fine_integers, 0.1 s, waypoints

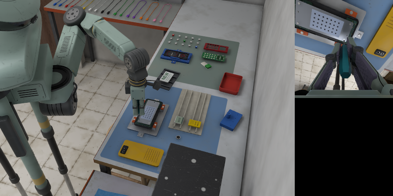R 512 19 100, 0 0 -100, -17 -99 0, 12. Base. Camera 402 -781 926, 13 72 -69, 98 -19 -1
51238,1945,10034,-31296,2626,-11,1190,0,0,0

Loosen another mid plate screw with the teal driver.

51253,1959,9931,-31048,-4752,-7,33,-22,22,2
